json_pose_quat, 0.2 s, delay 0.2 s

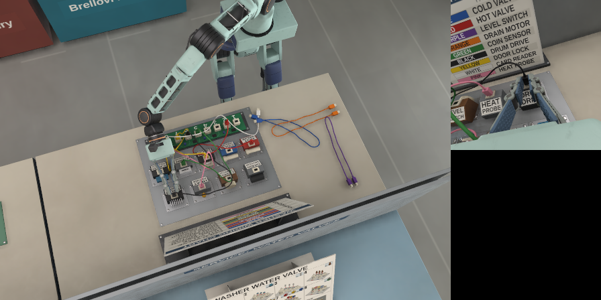R 575 -538 89, 92 -1 -40, -2 -100 -1, 15. Base. Camera 1022 -540 1550, -33 15 -93, 34 94 3
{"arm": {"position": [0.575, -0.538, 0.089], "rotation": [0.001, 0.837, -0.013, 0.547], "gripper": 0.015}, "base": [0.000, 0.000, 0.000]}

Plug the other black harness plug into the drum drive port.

{"arm": {"position": [0.575, -0.536, 0.069], "rotation": [-0.003, 0.845, -0.014, 0.535], "gripper": 0.000}}
